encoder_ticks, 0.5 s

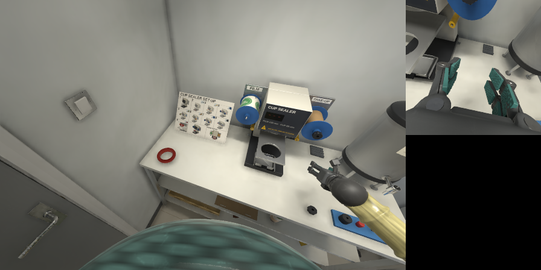R joints 141 118 23 138 16 64 65, 549 -525 215, 75 -28 -60, -37 -93 -3, 64. Torso joints 770. Base. Camera 131 5 840, 70 5 -72, 7 -100 0
3656,3389,2313,3617,2235,2774,2784,64,770,0,0,2048

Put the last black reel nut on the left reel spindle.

3566,3346,2385,3570,2552,2872,2704,64,770,0,0,2048
